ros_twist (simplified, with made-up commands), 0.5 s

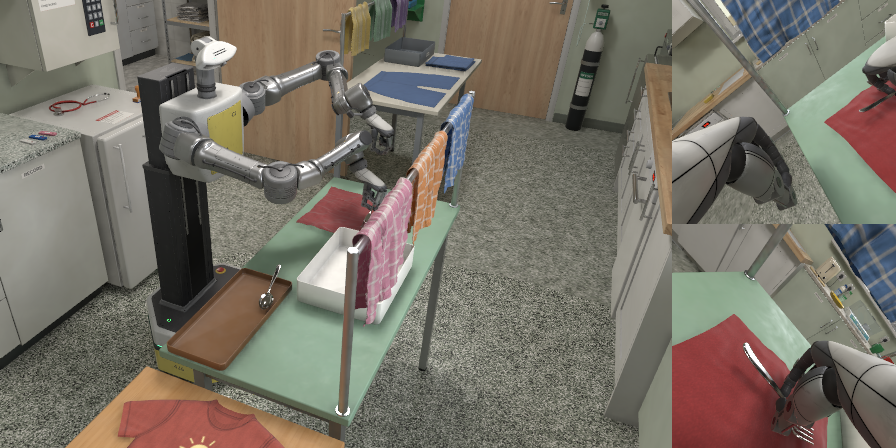R 679 37 858, 0 -22 -97, 100 3 -1, 0, tips 18 43 123, 20 61 124, 7 49 67, -11 47 60. L 612 299 953, 0 0 -100, -100 1 0, 0, tips 19 -44 122, 19 -57 124, 7 -47 73, -11 -44 65. Base. Camera 1209 -1650 1847, -31 80 -51, 92 39 4

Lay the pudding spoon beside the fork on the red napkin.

right_twist: {linear: {x: -0.003, y: 0.003, z: -0.047}, angular: {x: -0.14, y: -0.01, z: -0.01}}
right_gripper: {position: 0.000}
right_thumb: {thumb_x: 0.000, thumb_y: 0.000, thumb_z: 0.000}
right_index: {index_x: 0.000, index_y: 0.000, index_z: 0.000}
right_middle: {middle_x: 0.000, middle_y: 0.000, middle_z: 0.000}
right_ring: {ring_x: 0.000, ring_y: 0.000, ring_z: 0.000}
left_twist: {linear: {x: 0.000, y: 0.000, z: 0.000}, angular: {x: 0.00, y: 0.00, z: 0.00}}
left_gripper: {position: 0.000}
left_thumb: {thumb_x: 0.000, thumb_y: 0.000, thumb_z: 0.000}
left_index: {index_x: 0.000, index_y: 0.000, index_z: 0.000}
left_middle: {middle_x: 0.000, middle_y: 0.000, middle_z: 0.000}
left_ring: {ring_x: 0.000, ring_y: 0.000, ring_z: 0.000}
cmd_vel: {linear: {x: 0.000, y: 0.000}, angular: {z: 0.000}}
